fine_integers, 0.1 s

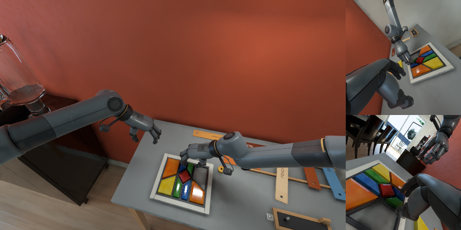R 482 -57 48, 5 15 -99, 20 97 16, 39, tips 17 19 124, 26 76 125, 6 75 124, -13 40 64. L 521 136 155, 0 -1 -100, -5 100 -1, 59, tips 16 -9 123, 27 -84 125, 6 -84 125, -13 -40 66. Base. Camera 132 4 683, 71 4 -70, 5 -100 0
48152,-5721,4814,3120,30849,2404,3933,1664,1925,12369,2614,7556,12477,560,7459,12443,-1315,3994,6351,52119,13645,15467,863,-31396,129,5909,1650,-856,12337,2694,-8391,12453,560,-8441,12456,-1309,-4005,6644,0,0,0

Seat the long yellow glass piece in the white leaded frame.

48908,-6100,5897,4581,30592,2237,6783,1664,325,12369,2714,9056,12477,560,9059,12443,-1315,3994,6651,52109,13650,15477,863,-31399,131,5907,1659,-847,12337,2645,-8372,12448,560,-8460,12459,-1334,-4016,6572,0,0,0
